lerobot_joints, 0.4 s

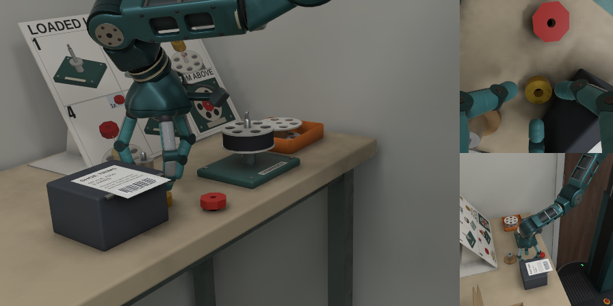R joints -22 31 55 -32 -101 -66, 507 123 46, 0 8 -100, 7 99 8, 48, tips 0 -32 152, 28 16 153, -28 16 152. Torso joints 825. Base. Camera -85 749 346, 56 -77 -30, -81 -58 -5
{"j1.pos": -22.1, "j2.pos": 31.1, "j3.pos": 54.8, "j4.pos": -32.2, "j5.pos": -101.4, "j6.pos": -66.0, "grip.pos": 33, "thumb_x.pos": 0.0, "thumb_y.pos": -32.4, "thumb_z.pos": 152.3, "index_x.pos": 27.8, "index_y.pos": 16.1, "index_z.pos": 152.5, "middle_x.pos": -28.3, "middle_y.pos": 16.3, "middle_z.pos": 152.4, "t1.pos": 825.0, "forward.pos": 0.0, "left.pos": 0.0, "turn_left.pos": 0.0}

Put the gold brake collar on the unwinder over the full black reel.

{"j1.pos": -22.0, "j2.pos": 32.8, "j3.pos": 45.6, "j4.pos": -31.3, "j5.pos": -94.7, "j6.pos": -62.7, "grip.pos": 33, "thumb_x.pos": 0.0, "thumb_y.pos": -31.9, "thumb_z.pos": 152.1, "index_x.pos": 28.2, "index_y.pos": 16.4, "index_z.pos": 152.7, "middle_x.pos": -28.7, "middle_y.pos": 16.2, "middle_z.pos": 152.9, "t1.pos": 825.0, "forward.pos": 0.0, "left.pos": 0.0, "turn_left.pos": 0.0}
